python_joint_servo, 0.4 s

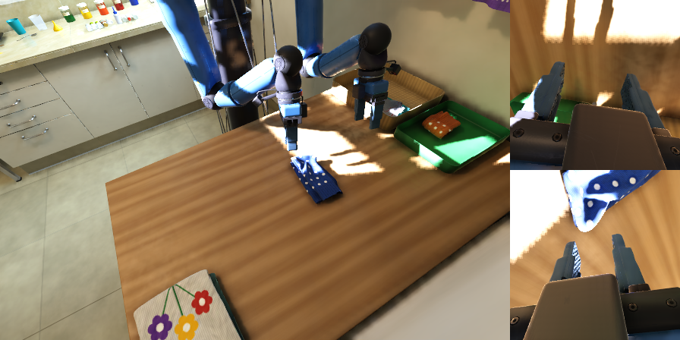R joints -35 6 123 -20 -114 -44, 439 -48 91, 35 -14 -93, 86 -34 37, 40. L joints 0 4 127 4 -113 -99, 475 201 97, 31 -6 -95, -93 18 -31, 68. Torso joints 624. Base. Camera 876 -327 601, -60 21 -77, 43 90 -8
right.servo_j([-0.613, 0.097, 2.142, -0.349, -1.997, -0.762])
right.gripper.move(0.040)
left.servo_j([-0.002, 0.070, 2.216, 0.067, -1.973, -1.726])
left.gripper.move(0.068)
torso.move(0.624)
base.move(0.000, 0.000, 0.000)

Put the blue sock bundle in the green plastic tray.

right.servo_j([-0.410, 0.029, 2.260, -0.239, -2.008, -1.006])
right.gripper.move(0.057)
